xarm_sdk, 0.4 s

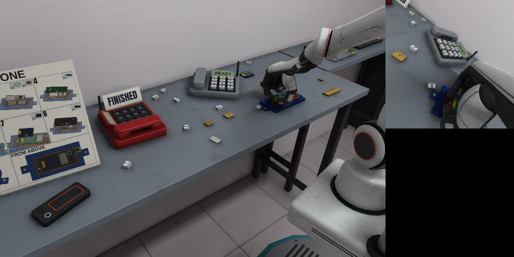R 458 -146 27, 1 -1 -100, 99 -15 1, 4, tips 24 49 155, 26 85 157, 9 63 102, -14 57 93, -31 56 84. Base. Camera -55 822 616, 57 -59 -56, -71 -71 2
arm.set_servo_cartesian([458.3, -145.6, 27.4, 179.6, 0.4, 81.4])
arm.set_gripper_position(25)
arm.move_thumb(24.2, 48.6, 154.8)
arm.move_index(25.7, 85.2, 156.7)
arm.move_middle(8.5, 62.7, 101.9)
arm.move_ring(-14.1, 57.2, 93.0)
arm.move_little(-30.6, 55.8, 83.6)
base.move(0.0, 0.0, 0.0)

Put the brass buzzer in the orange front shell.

arm.set_servo_cartesian([456.0, -156.0, 46.3, 179.6, 0.4, 81.4])
arm.set_gripper_position(18)
arm.move_thumb(24.1, 49.1, 154.7)
arm.move_index(25.7, 84.2, 157.1)
arm.move_middle(8.6, 62.2, 104.6)
arm.move_ring(-14.3, 57.5, 93.4)
arm.move_little(-30.4, 55.9, 84.6)
base.move(0.0, 0.1, 0.0)
